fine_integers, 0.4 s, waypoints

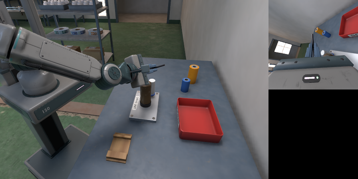R 543 228 214, 22 94 -25, 50 -33 -80, 5. Camera 792 -283 523, -45 67 -59, 84 54 -3
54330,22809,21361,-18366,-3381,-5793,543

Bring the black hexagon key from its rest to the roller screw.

54436,22638,19775,-18373,-3409,-5812,0
